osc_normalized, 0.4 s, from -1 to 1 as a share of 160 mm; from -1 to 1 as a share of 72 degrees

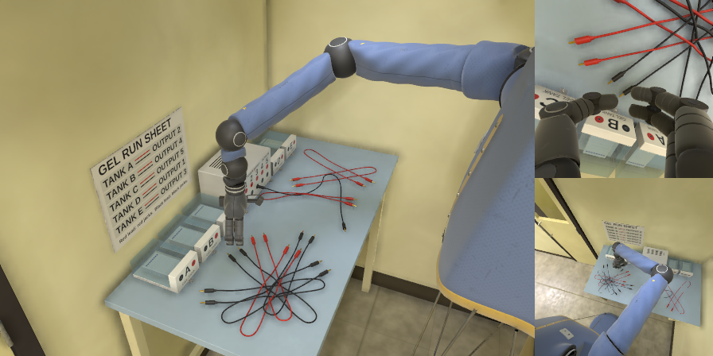R 774 -12 83, 1 5 -100, -47 88 4, 17, tips 0 -20 159, 15 19 160, -15 19 160. Base. Camera 136 843 1016, 43 -71 -55, -86 -51 -2

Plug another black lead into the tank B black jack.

[-0.105, 0.656, -0.016, -0.001, 0.023, 0.070, 0.78, 0.000, 0.000, 0.000, 0.000, 0.000, 0.000, 0.000, 0.000, 0.000, 0.000, 0.000, 0.000]
